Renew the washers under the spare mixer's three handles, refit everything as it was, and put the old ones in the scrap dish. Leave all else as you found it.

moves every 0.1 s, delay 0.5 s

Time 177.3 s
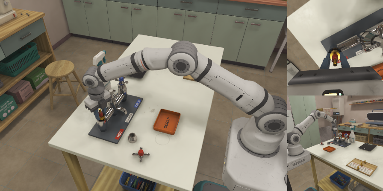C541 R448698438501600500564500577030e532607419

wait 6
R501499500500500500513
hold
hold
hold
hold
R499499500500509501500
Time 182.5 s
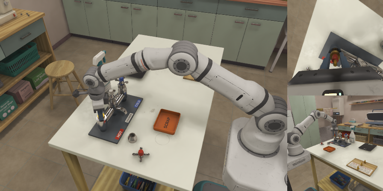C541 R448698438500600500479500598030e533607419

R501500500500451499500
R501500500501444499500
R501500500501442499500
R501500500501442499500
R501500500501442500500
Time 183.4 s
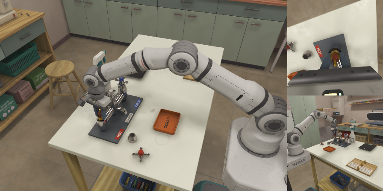C541 R448698438500600500411500545030e533607419

R500500500502442500500
R500500500501441500500
R500500500501441501500
R500500500501441501500
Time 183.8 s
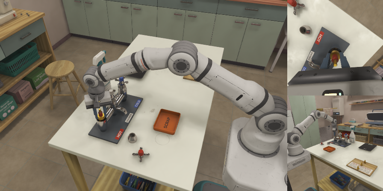C541 R448698438500600499407500464030e532607419

R500500500501442501500
R500500500501442501500
R500500500501441501500
R500500500501441501500
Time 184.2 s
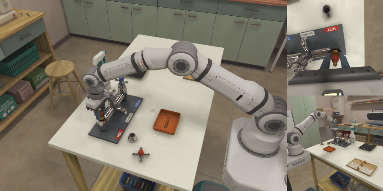C541 R448698438501600499464500407030e532607419

R500500500501442501500
R500499500501442501500
R500499500501441501500
R500498500500441501500
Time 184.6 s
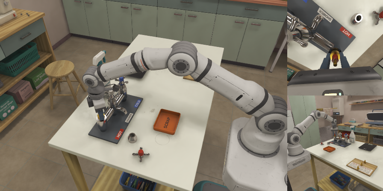C541 R448698438501600499544499410030e532607419

R500498500500442501500
R500498500500442501500
R500497500500447501500
R500497500500457501500
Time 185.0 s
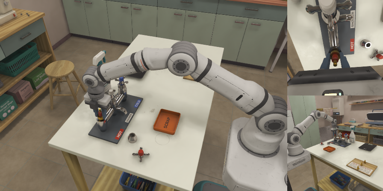C541 R448698438501600500596499473030e532607419

R501497500500472501500
R501497500500487501500
hold
hold
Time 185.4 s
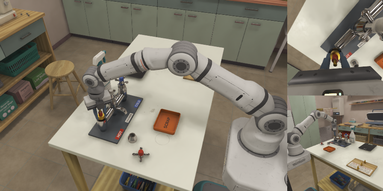C541 R448698438501600500585499553030e532607419

R501499500500500500500
hold
hold
hold
